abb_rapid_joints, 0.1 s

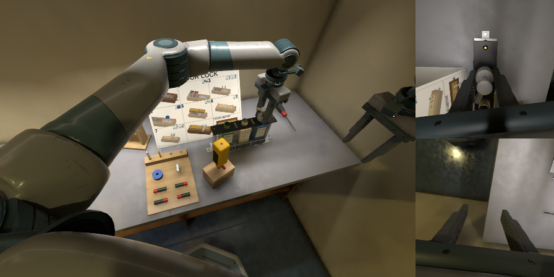R joints 89 55 -86 110 -89 93 -69, 569 -320 219, 0 0 -100, 84 55 0, 68. L joints 87 7 -92 69 87 -87 -164, 690 -27 153, 0 1 -100, -73 -68 -1, 33. Torso joints 764. Base. Camera 129 21 662, 59 20 -78, 31 -95 0
T_ROB_R: MoveAbsJ [89.5,55.3,-85.7,109.7,-89.2,93.4,-68.9], vmax, fine, tool0;
T_ROB_R: g_MoveTo 67.9;
T_ROB_L: MoveAbsJ [86.8,6.6,-91.8,68.9,87.3,-86.9,-164.4], vmax, fine, tool0;
T_ROB_L: g_MoveTo 32.8;
Set_torso [763.5];
Set_base [0.0,0.0,0.0];

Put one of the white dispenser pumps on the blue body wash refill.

T_ROB_R: MoveAbsJ [89.5,55.3,-85.7,109.8,-89.2,93.5,-68.9], vmax, fine, tool0;
T_ROB_L: MoveAbsJ [86.9,6.6,-91.9,69.1,87.3,-87.2,-164.5], vmax, fine, tool0;
T_ROB_L: g_MoveTo 24.1;
